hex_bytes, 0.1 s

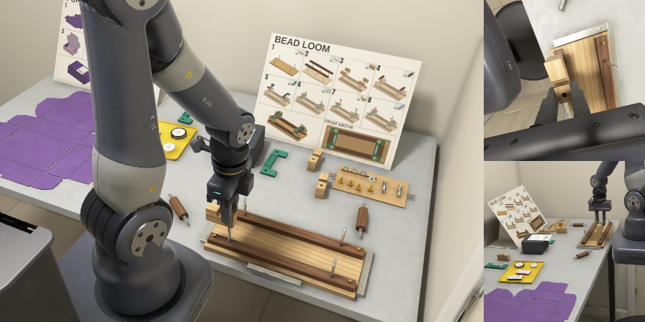R -12 666 636, 0 100 0, 39 1 92, 22. Base. Camera 789, 1 64 77, 100 -2 0

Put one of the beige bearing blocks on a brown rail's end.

80180281E800800800FFC800800800
